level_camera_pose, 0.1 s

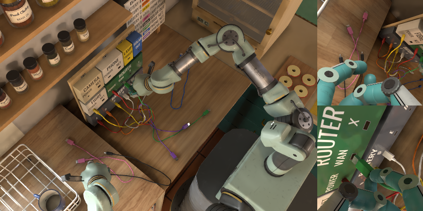R -89 1158 670, -54 77 34, 55 62 -55, 13, tips 0 28 99, 6 5 145, -7 5 145. L -198 1035 290, -28 77 58, -34 -64 69, 21, tips 0 -28 102, 12 -7 146, -11 -7 146. Base. Camera 1333, 2 89 45, 100 -2 0
R478790418446577534555562445013t500500500i500500500m500500500 L450759322472577558466436569021t500500500i500500500m500500500 B500500500

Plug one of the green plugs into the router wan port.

R478790418447577534555562445019t500500501i482498489m518498489 Lt500500498i501499499
